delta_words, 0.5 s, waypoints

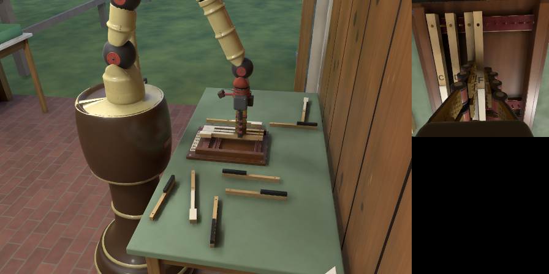R 118 751 1268, -1 100 0, -19 0 -98, 11. Base. Camera 1640, -2 52 85, 100 3 0

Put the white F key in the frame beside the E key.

R down 6 tipaway 0 close 11
